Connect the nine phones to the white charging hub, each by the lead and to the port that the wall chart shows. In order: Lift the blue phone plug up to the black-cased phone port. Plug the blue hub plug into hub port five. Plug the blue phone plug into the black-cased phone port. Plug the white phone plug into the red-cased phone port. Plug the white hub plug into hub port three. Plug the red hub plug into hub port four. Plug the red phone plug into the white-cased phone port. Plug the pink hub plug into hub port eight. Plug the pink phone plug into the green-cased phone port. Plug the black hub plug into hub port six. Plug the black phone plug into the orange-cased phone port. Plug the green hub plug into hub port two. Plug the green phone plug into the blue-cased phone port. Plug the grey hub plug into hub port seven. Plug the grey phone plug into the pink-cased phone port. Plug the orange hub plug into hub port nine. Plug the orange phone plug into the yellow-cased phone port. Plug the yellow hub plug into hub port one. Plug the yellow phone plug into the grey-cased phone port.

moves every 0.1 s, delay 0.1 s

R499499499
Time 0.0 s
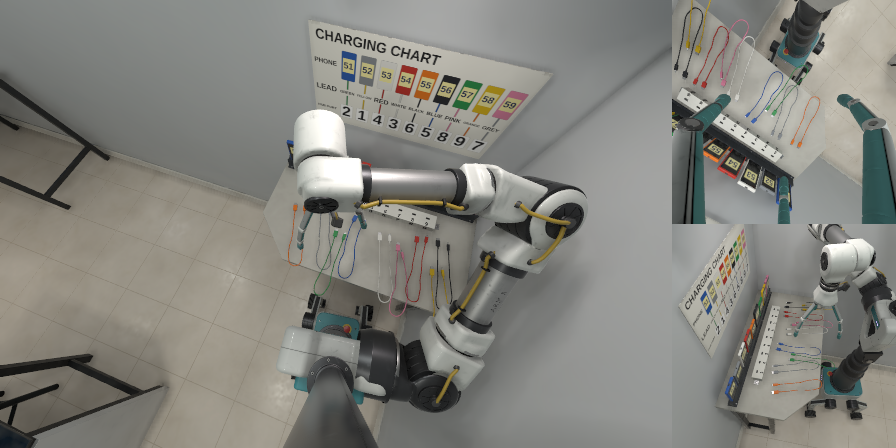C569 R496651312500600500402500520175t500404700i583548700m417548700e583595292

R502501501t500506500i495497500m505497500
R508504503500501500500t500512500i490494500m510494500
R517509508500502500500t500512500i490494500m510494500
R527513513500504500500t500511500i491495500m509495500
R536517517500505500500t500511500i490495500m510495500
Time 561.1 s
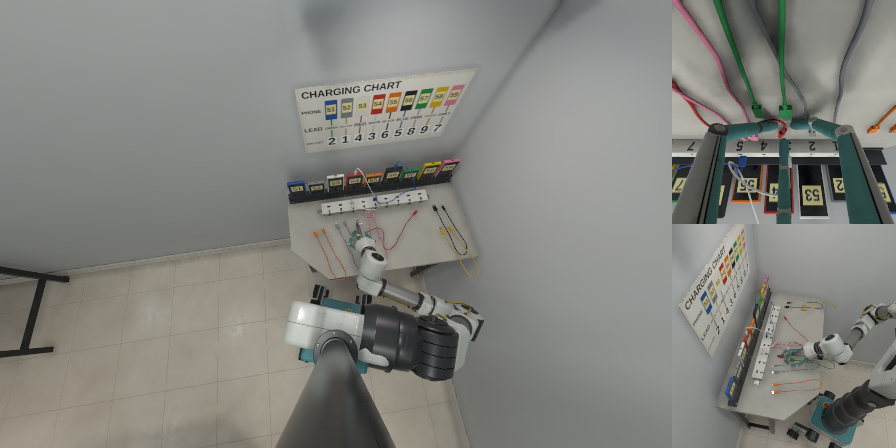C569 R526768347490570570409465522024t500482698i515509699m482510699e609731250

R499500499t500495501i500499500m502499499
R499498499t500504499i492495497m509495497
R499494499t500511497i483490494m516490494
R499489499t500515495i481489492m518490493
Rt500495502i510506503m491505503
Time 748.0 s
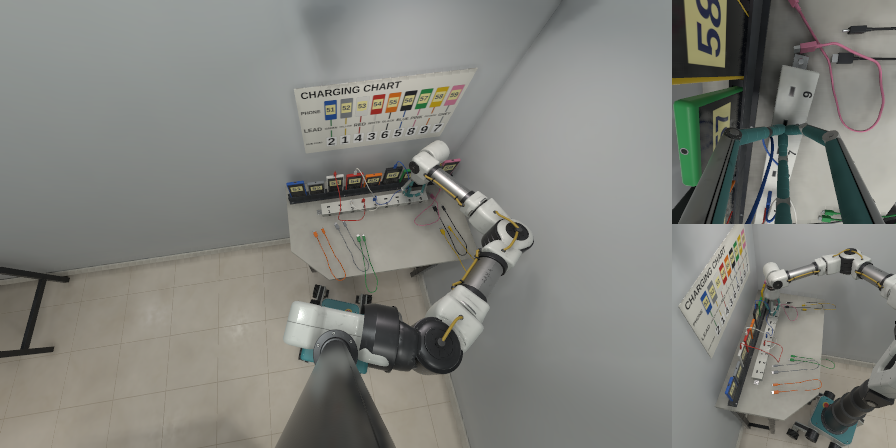C569 R584759387494600499483498402000t500497700i501504701m494501701e620670303

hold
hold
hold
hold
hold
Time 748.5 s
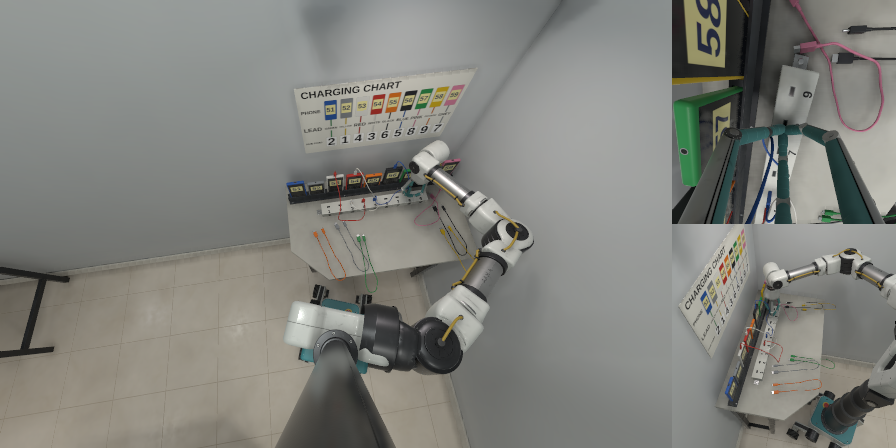C569 R584759387494600499483498402000t500497700i501504701m494501701e620670303

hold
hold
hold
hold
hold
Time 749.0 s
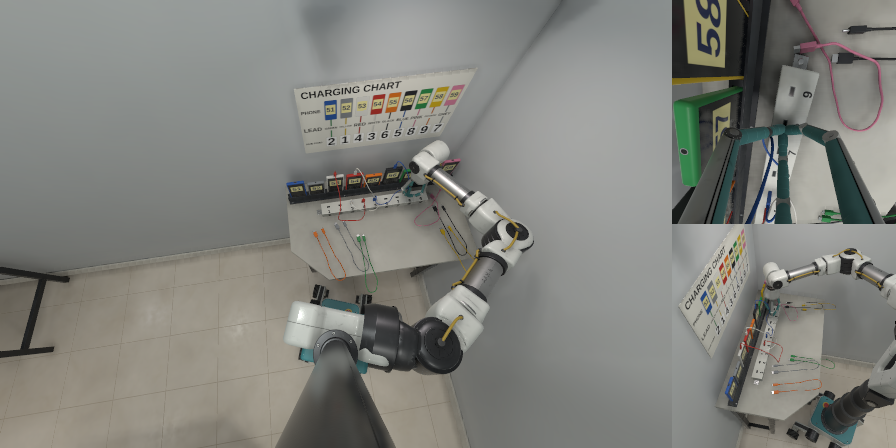C569 R584759387494600499483498402000t500497700i501504701m494501701e620670303

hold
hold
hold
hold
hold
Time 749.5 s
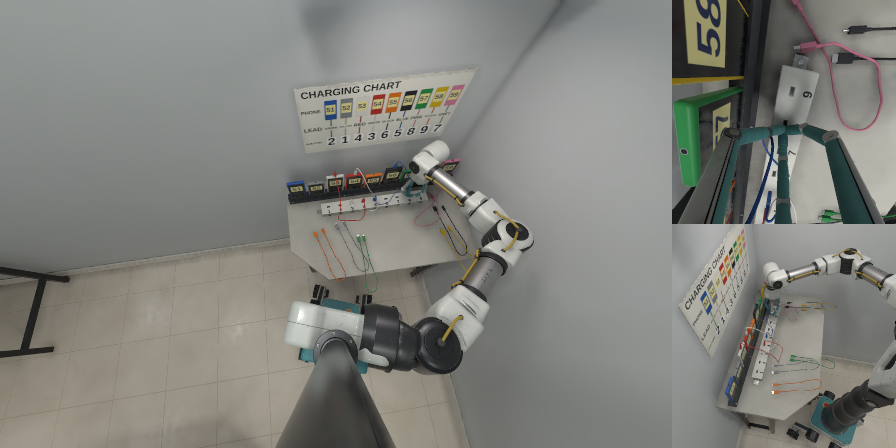C569 R584759387494600499483498402000t500497700i501504701m494501701e620670303

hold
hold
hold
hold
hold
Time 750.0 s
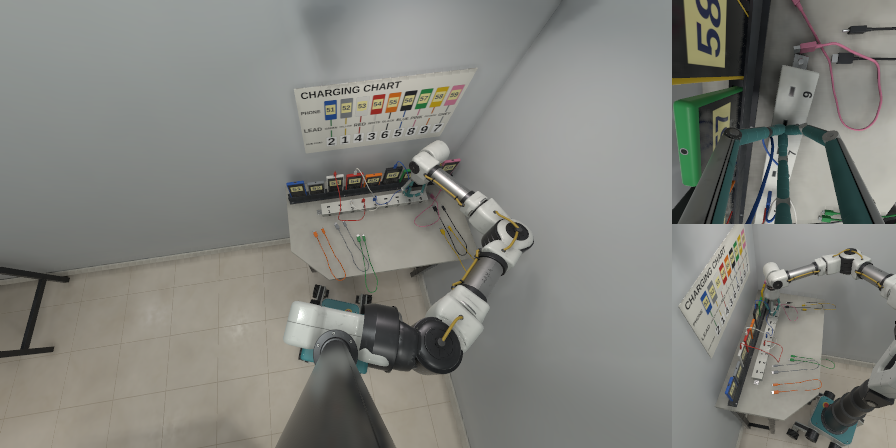C569 R584759387494600499483498402000t500497700i501504701m494501701e620670303

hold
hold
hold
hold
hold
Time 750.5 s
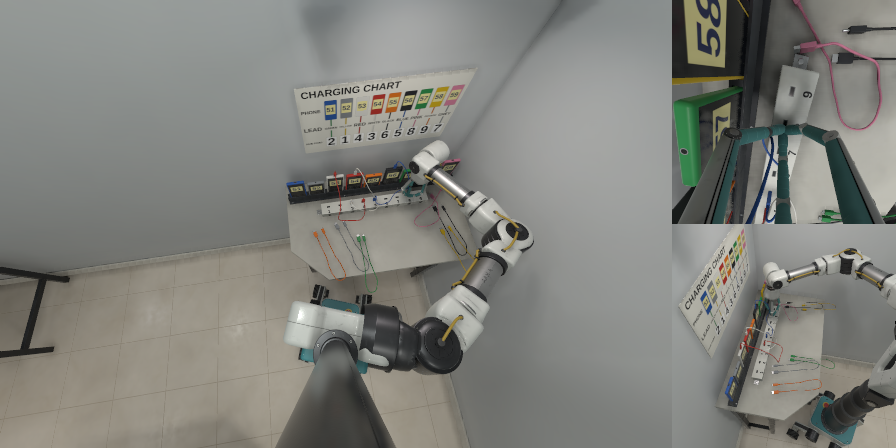C569 R584759387494600499483498402000t500497700i501504701m494501701e620670303

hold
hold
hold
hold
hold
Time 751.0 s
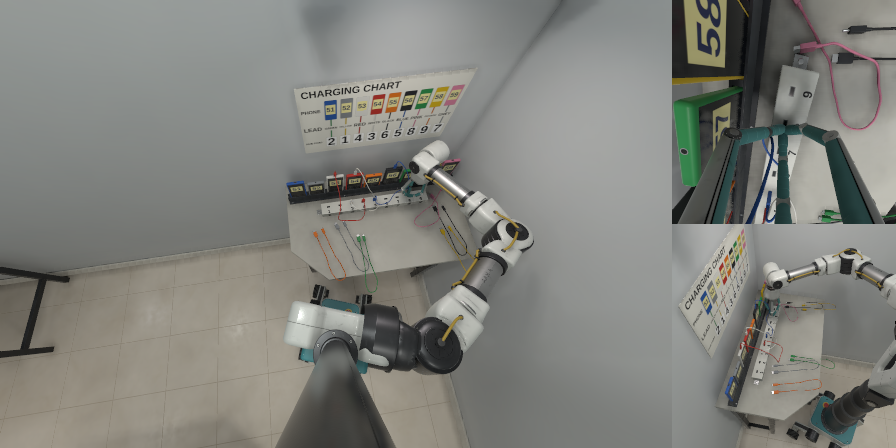C569 R584759387494600499483498402000t500497700i501504701m494501701e620670303

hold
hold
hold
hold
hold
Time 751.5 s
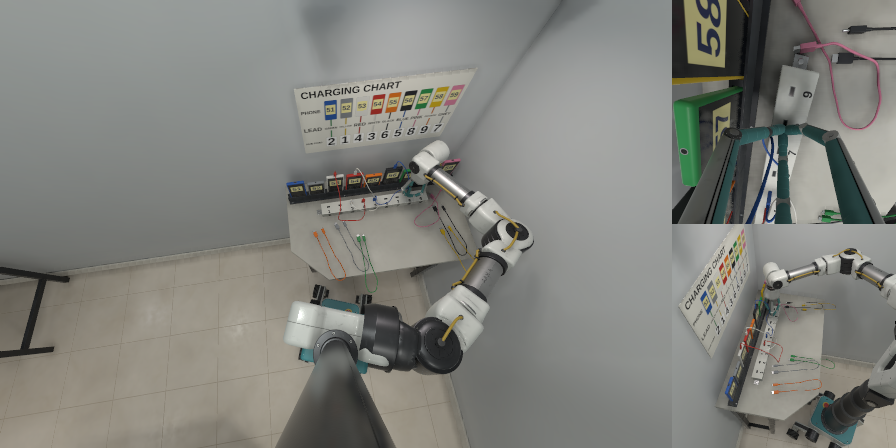C569 R584759387494600499483498402000t500497700i501504701m494501701e620670303

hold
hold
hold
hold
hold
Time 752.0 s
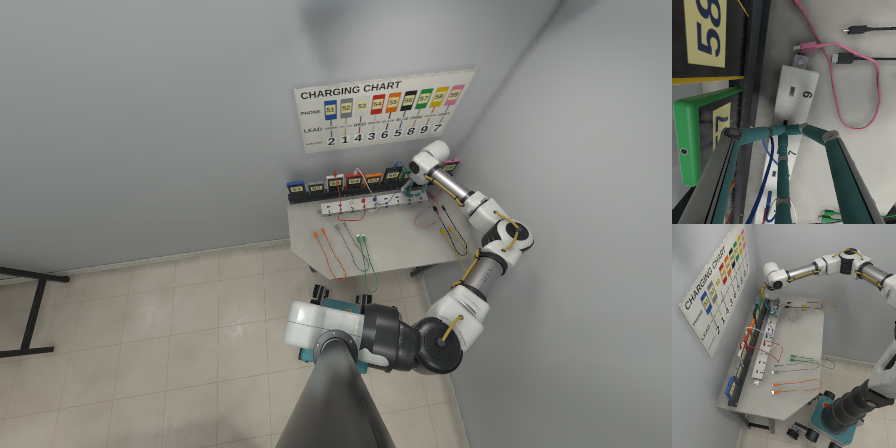C569 R584759387494600499483498402000t500497700i501504701m494501701e620670303

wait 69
R502498496500502500500
R505497492500505500500t500534483i460473473m543477473
R511495486500510499500t500544474i448466458m555470459
R514493482500513499500
R518490480500518499500t500517489i480481480m532492478
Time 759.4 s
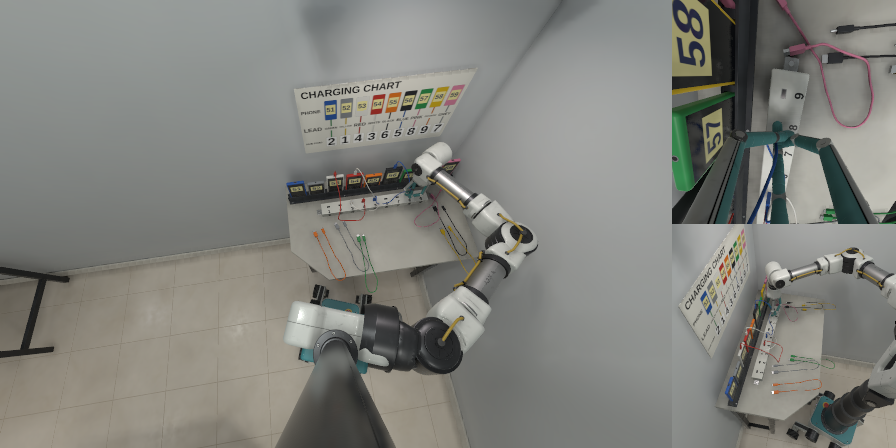C569 R587758384495600499473498404057t500526684i457490674m524475679e623670299

R518488480500522500500t500479509i529507516m485519512
R520484478500529501500t500461516i551520527m463533522
R522481476500535502500t500470516i542514525m472528521
R525480478500540503500t500479510i529509514m484523511e522491468
R526482482501542503500t500483505i522506507m492518505e519492471
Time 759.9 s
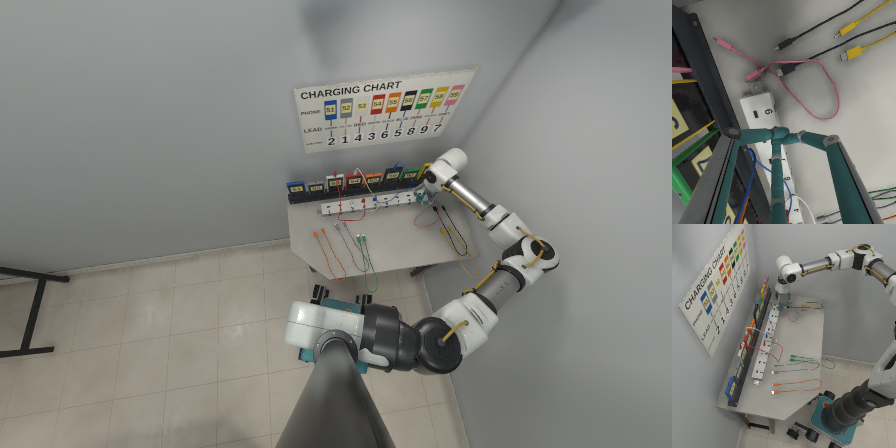C569 R596753376494600502440498420005t500502696i489506694m493490697e631668290

R526489491502544503500t500483501i520506503m493514500e515495475
R526497498502545503500i513501500m494506499e511500479
R528502504503546504500t500496500e508504483
R528503507504546504500i503498500m499501500e507503484
R524503506504540504500
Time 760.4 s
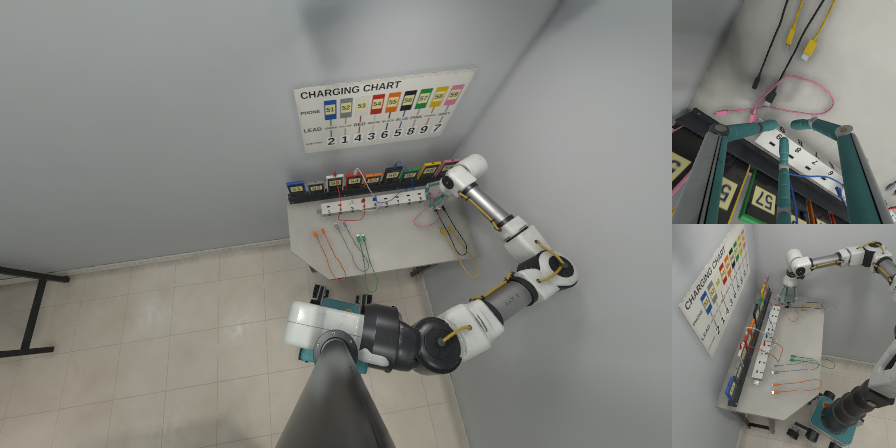C569 R607750375492599510403495475023t500482700i516510699m485509699e637666280

R518502504503531503500
R510501502502518502500
R504499501501508501500
hold
hold
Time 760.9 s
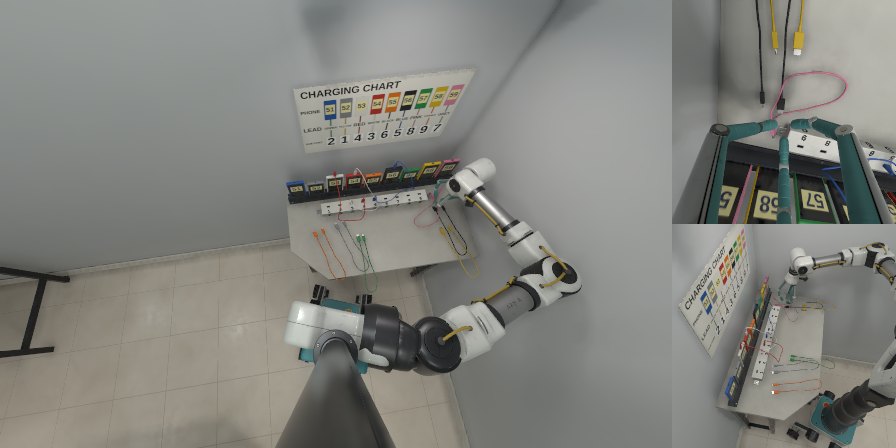C569 R614751377493598516401491510024t500482700i516509699m484509699e638667276

R498499499500500500500
Rt500503500i498499500m502499500
R499501501503501501500t500505499i495497499m505497499
R500502504506501502500t500513495i484491494m516491494
R501505507510502503500t500502499i498499499m502498499
R501507510513503505500t500496502i505503502m495503502
R502510512516504506500t500493503
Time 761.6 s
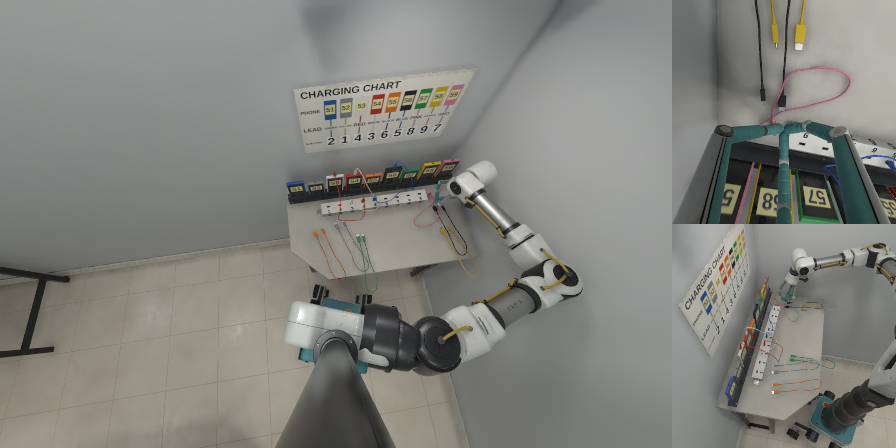C569 R614753379491597523401488510006t500489698i508505697m492504697e640669272

R503511514519504507500
R503511513519503507500
R502510512518503507500
R502508510514503506500
R500506508511502504500
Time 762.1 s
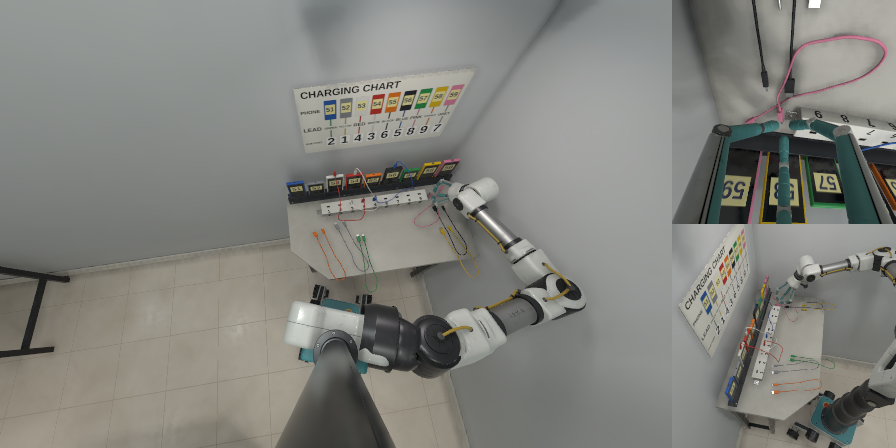C569 R615757387483586547404475511018t500485700i513508699m487508699e642673263

hold
R499500501
R499499500501500501500
hold
hold
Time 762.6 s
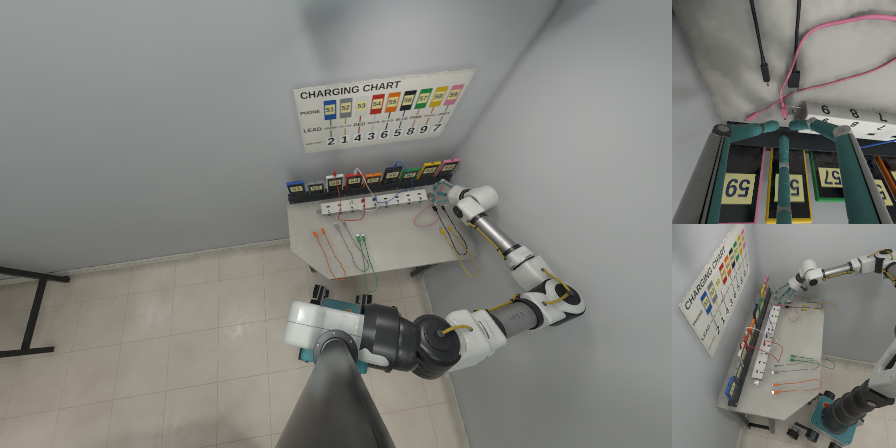C569 R615758389482582554405472510018t500485700i513508699m487508699e642674262

R498498499
hold
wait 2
R499497499
hold
hold
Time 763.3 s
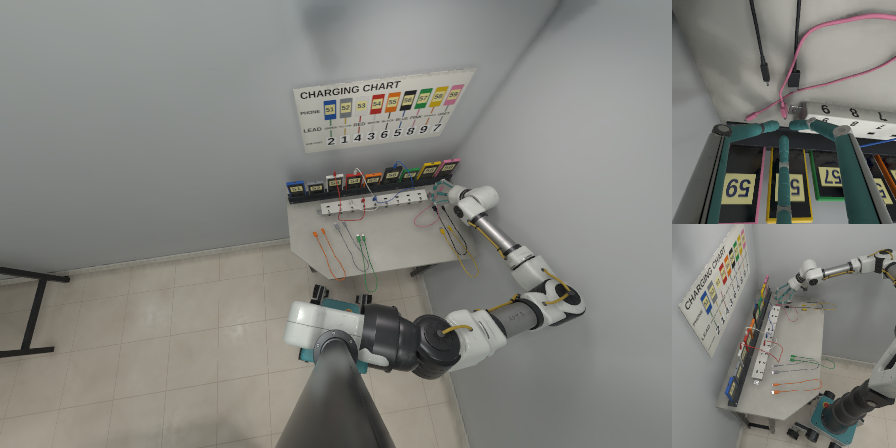C569 R615758389481582554405471510018t500485700i513508699m487508699e642674262

hold
R500504496505499501500t500501500
R501510493510498503500t500505498i495497498m505497498
R503516488515497505500t500501500i499499500m501499500
R504516488516496506500
R504515490513497505500m498501501
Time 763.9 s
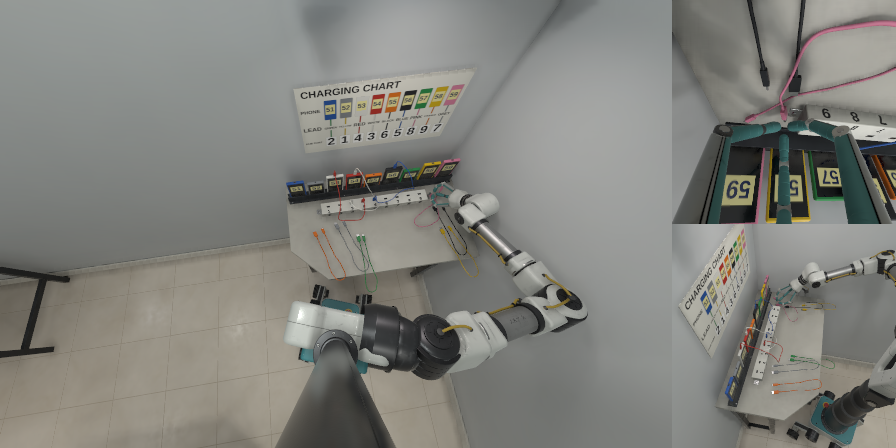C569 R616760388478576561406468506012t500488698i511506698m489506698e643675257

R502512494509498503500t500499500
R499511497
R497509498
R497507499
R498505499
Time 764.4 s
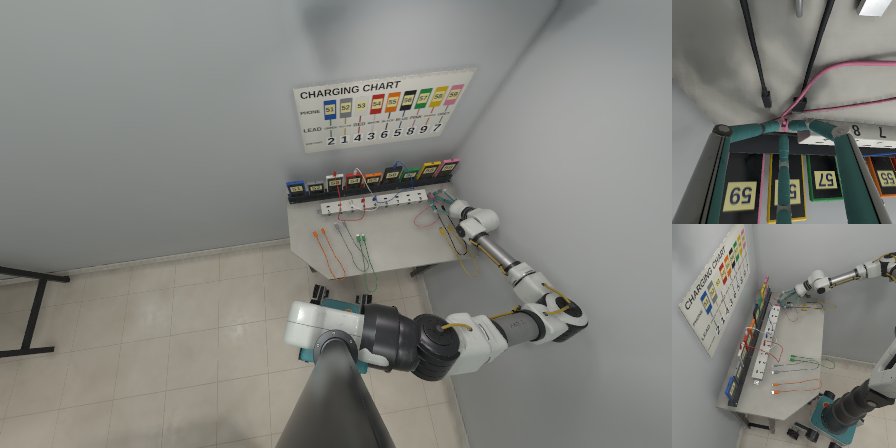C569 R617766386472567569407463498015t500486699i512507699m488507699e643677253

hold
hold
hold
hold
hold
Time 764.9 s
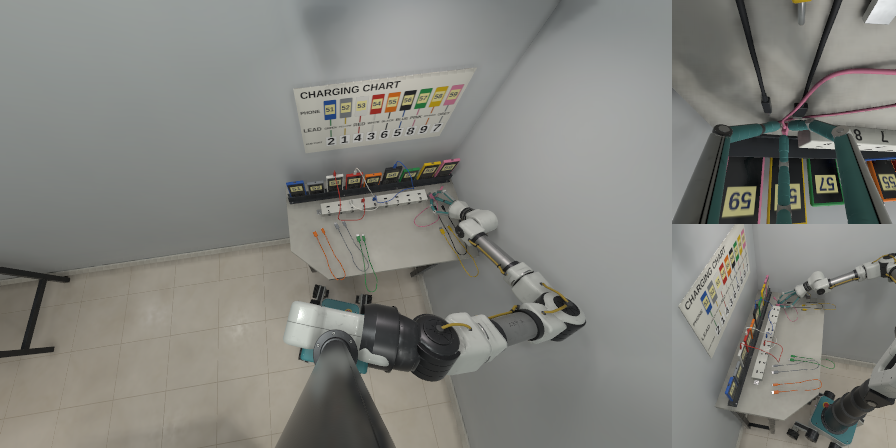C569 R617767386472567569407463498015t500486699i512507699m488507699e643678254

hold
Rt500499501
R496500498
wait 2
R497501499
Rt500499500
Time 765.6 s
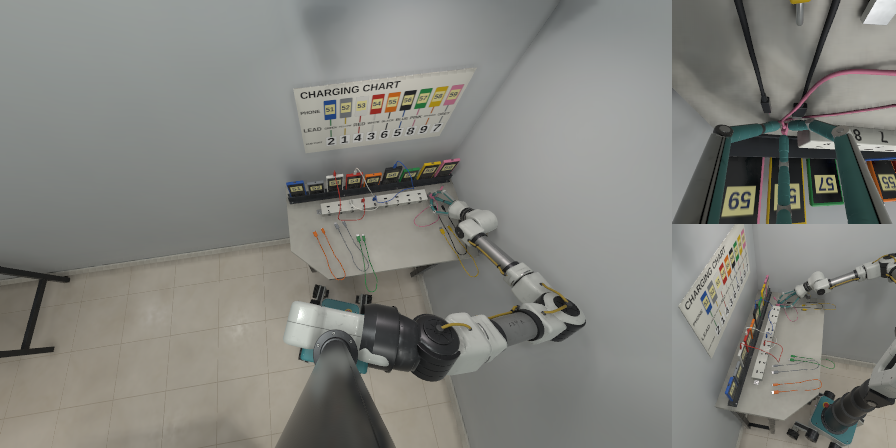C569 R617767386472567569407463498015t500486700i512507699m488507699e643678254

hold
Rt500502500i498499500m502499500
Rt500504500i496498500m504498500
Rt500504500
Rt500504500i496498500m500500501
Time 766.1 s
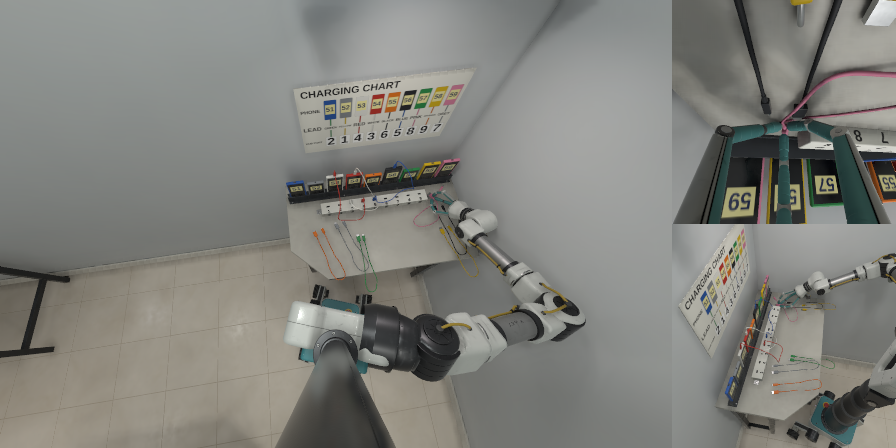C569 R617768386472567569407463498009t500490699i509505699m490506699e643678254

Rt500504500i496498500m499500500
Rt500504500i496498500
Rt500505500i501500500
Rt500505500i501500500
Rt500506500
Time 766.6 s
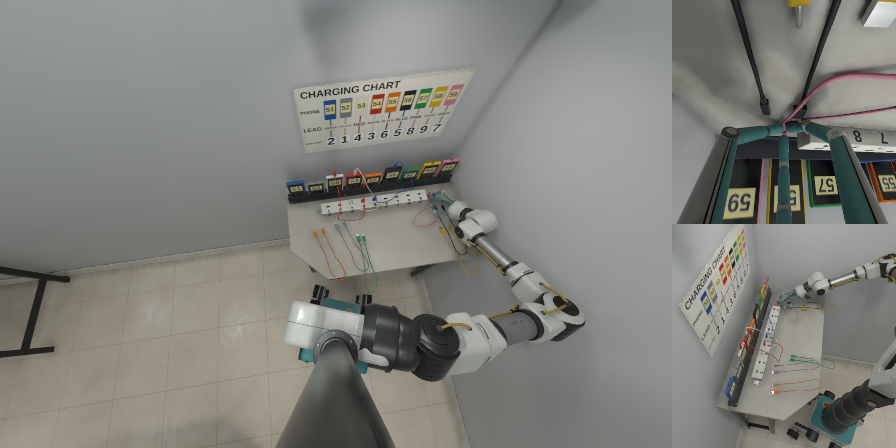C569 R617768386472567569407463499006t500495700i507506700m488507700e643678254

Rt500503499i496496499m504498499
Rt500507496i490492496m510494496
Rt500508496i489492495m511494496
Ri490493496
hold
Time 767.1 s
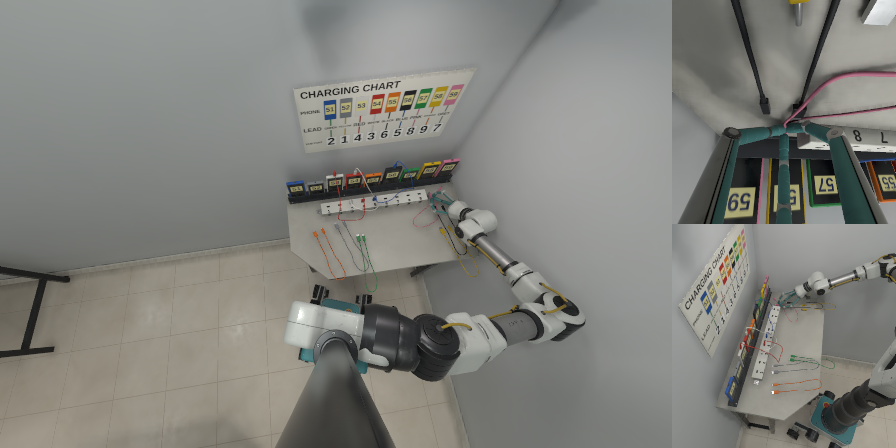C569 R617768386472567569407463498001t500497699i506505700m491505699e643678254

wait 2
Rt500505498i492494496m507496498
Rt500498499i498497498m503498499
Rt500491500i504501499m498501500
Rt500489501i506502500m497502501
Rt500490501i507503501m496502501
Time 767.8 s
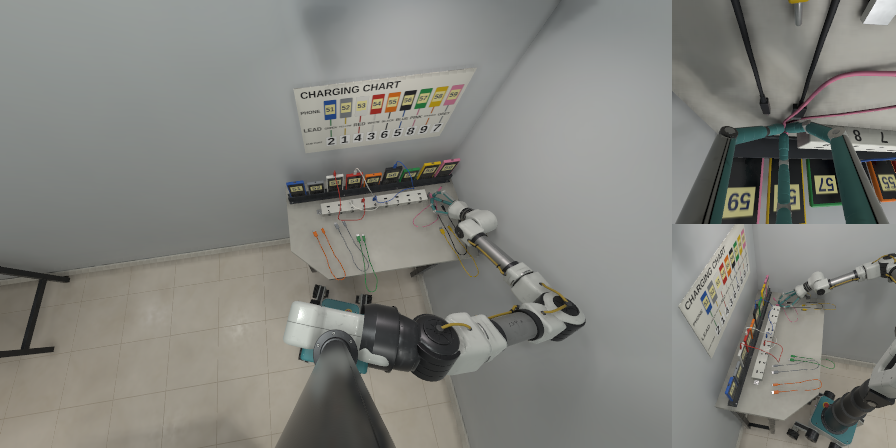C569 R617768386472567569407463498006t500491699i507505699m490505698e643678254

Rt500497500m497502501
Ri504501501m499501501
R498500499t500499501i504501501
R498501498m501500500
Ri504501501
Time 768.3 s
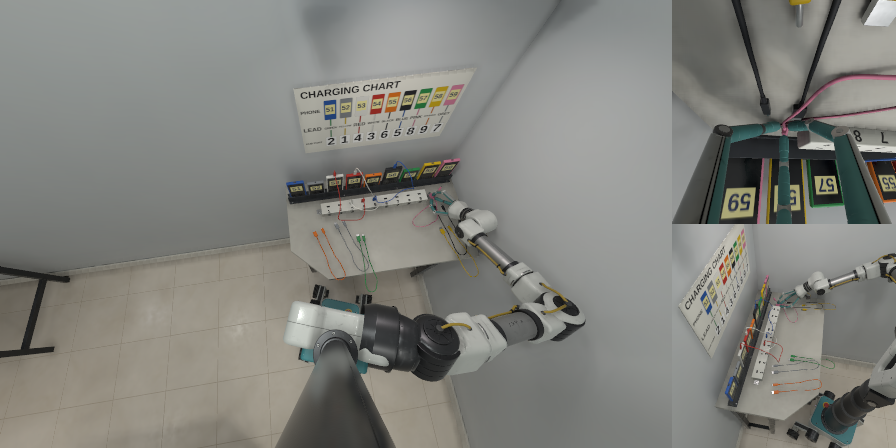C569 R617768386472567569407463499015t500487699i511507699m487508700e643678254

R497502498
Rt500498501
Ri504500501
Rt500497501
hold
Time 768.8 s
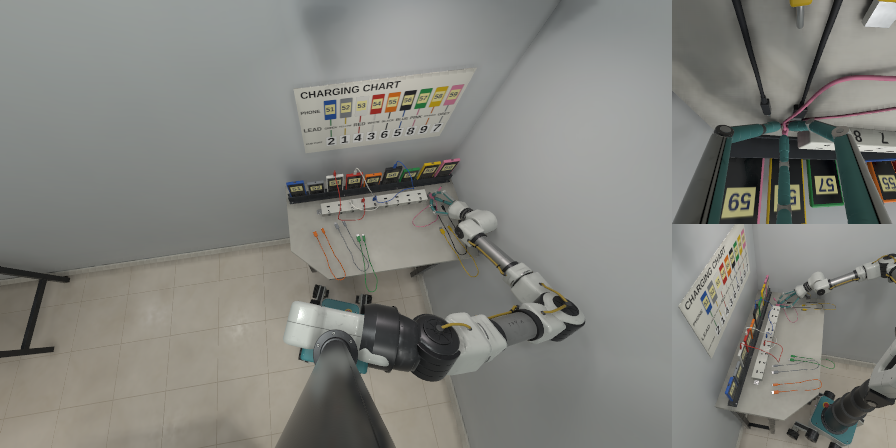C569 R617768387472567569407463498014t500487699i511507699m488508700e643678254

Ri505500502
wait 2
Rt500496501i505500501
hold
R498503498
Rt500503501i498498501m504497500
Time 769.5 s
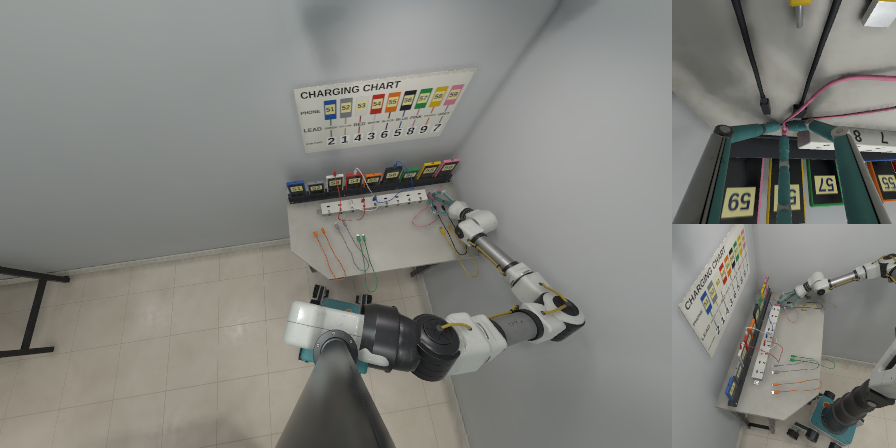C569 R617768387472567569407463498015t500487699i511507699m488508700e643678254

Rt500504500i497497500m505497500
R497503498t500505500i496497500m501499500
Rt500506500i496496500
Rt500505500i496496500
Rt500505500i496496500
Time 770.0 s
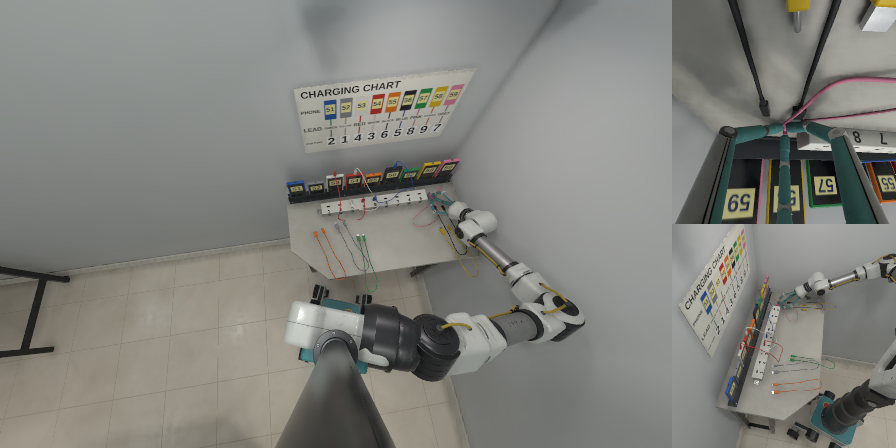C569 R617768386472567569407463498007t500494700i506505700m487508700e643678254

Rt500506499i495495499
Rt500507499i495495499
Rt500503499i498496499m503497499
Rt500507497i492493496m509494496
Rt500510496i489491495m512492495
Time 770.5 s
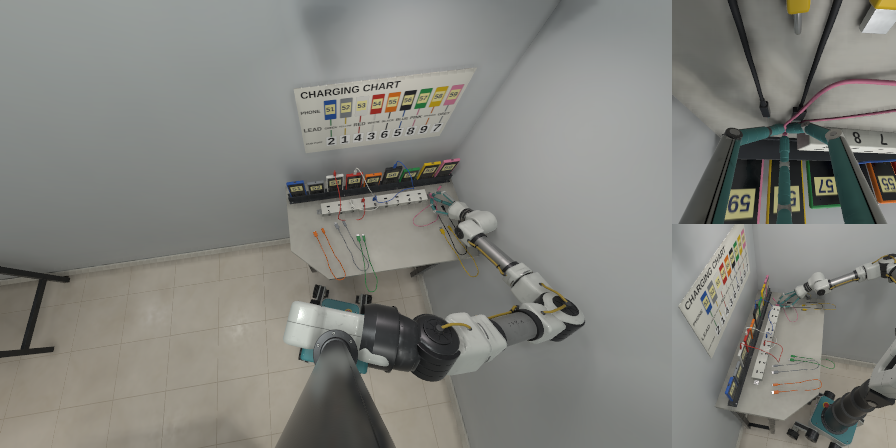C569 R617769386472567569407463498006t500496701i505506701m487509701e643678254

hold
hold
R498501499
hold
hold
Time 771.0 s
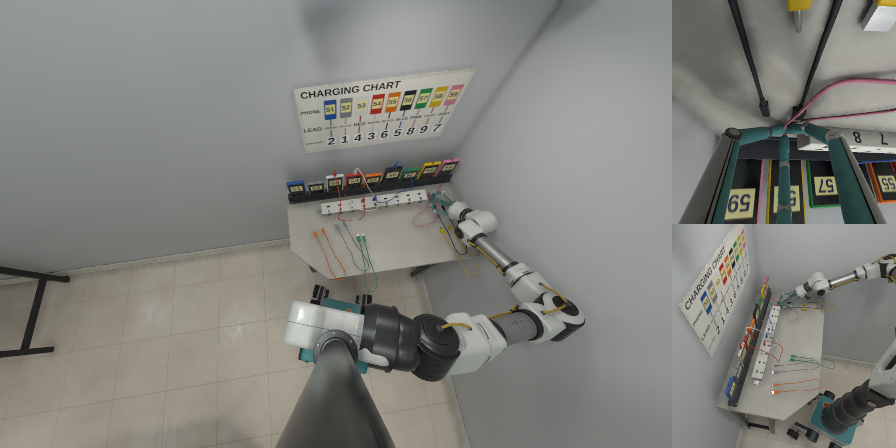C569 R617768386472567569407463498003t500497700i504505700m488508700e643678254

R498499499500500500500
hold
hold
hold
hold
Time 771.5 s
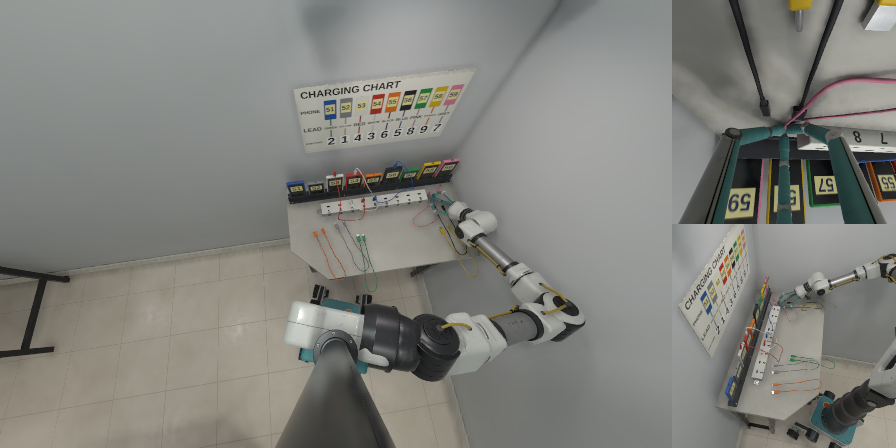C569 R617768386472566569407463498002t500497700i504505700m489507699e643678254

Rt500506497i492492496m509495497
Rt500499499i499496498m504497499
Rt500492499i506500499m500499500
Rt500491500i507502500m499501501
Rt500492500i507502500
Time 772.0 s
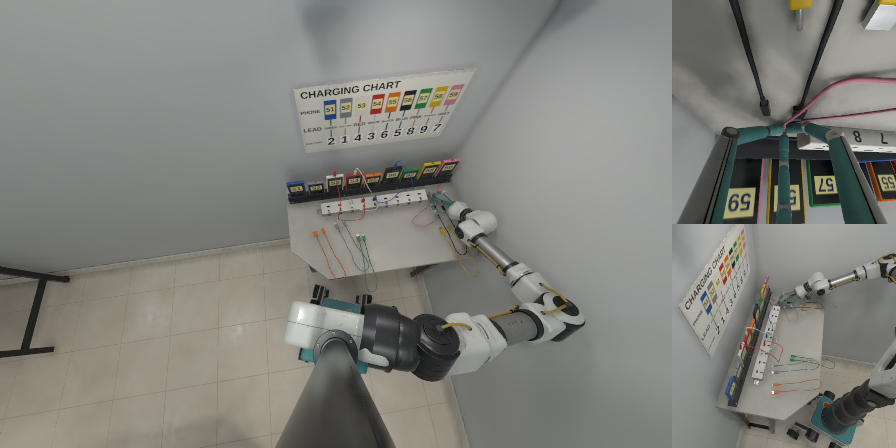C569 R617768386472566569407463498006t500493699i506505700m489506699e643678254

Ri507502500
Rt500495501
Ri506501501
R498499499
R498497499t500495501
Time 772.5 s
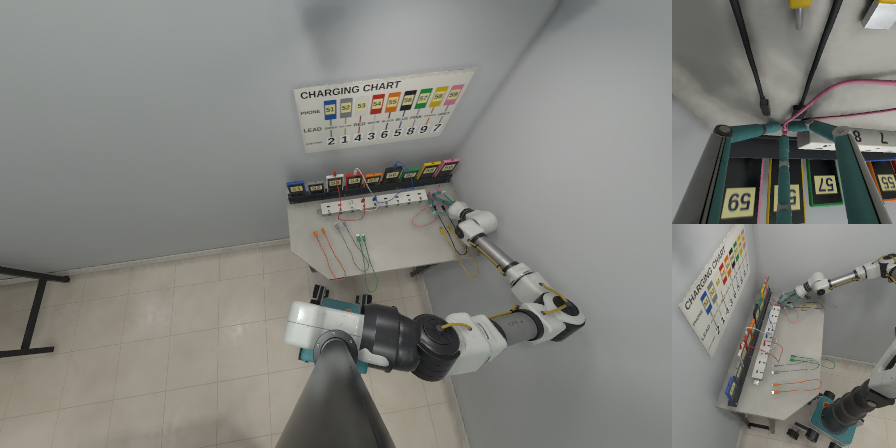C569 R617768386472566569407463498014t500488699i511507698m488507700e643678254

R498494499497500499500i505501502
R497490499494500497500
R496487501490500495500t500499501
R496485502486500494500t500502500i501500500
R496486503482500493500t500503500i497499500
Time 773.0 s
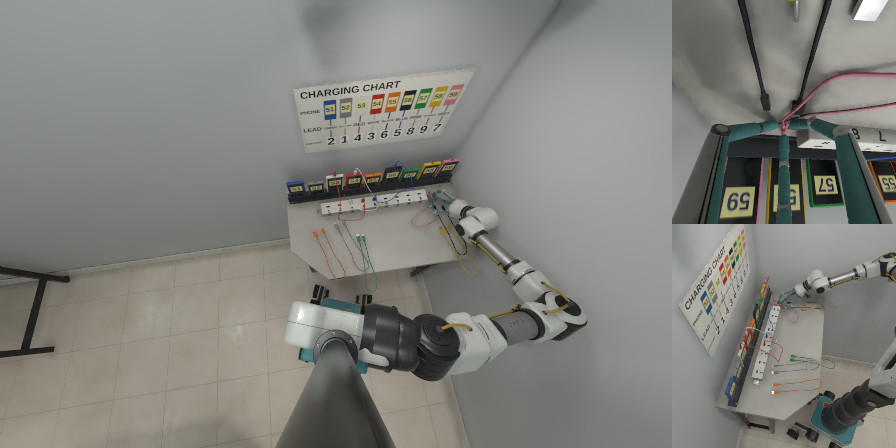C569 R617766386474571565406465500020t500483700i516508700m488507700e643677254

R496486504480500492500i497499499
R496488503481500492500
R497489502483500493500
R498492501488500495500i499500500
hold
